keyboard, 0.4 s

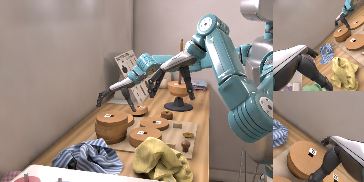R -75 386 1263, -9 98 -15, -97 -6 23, 96, tips 15 -29 113, 21 122 113, 4 122 115. L 112 237 939, 0 100 0, 98 0 -22, 96, tips 15 12 123, 21 -106 124, 4 -106 125. Base. Camera 1289, 1 24 97, 100 -2 0

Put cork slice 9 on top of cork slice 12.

R> a7 k1 q1 l1
